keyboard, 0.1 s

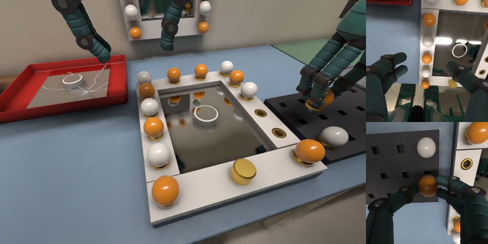R 243 156 220, 1 100 -1, -97 1 -26, 23, tips 0 -20 144, 12 20 146, -12 20 146. L -61 71 211, 0 100 0, 96 0 27, 64, tips 0 41 145, 12 -40 146, -12 -40 146. Base. Head -9 46. Camera 242, 0 72 70, 100 0 0

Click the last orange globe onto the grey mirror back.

R> a6 r4 w1 x15
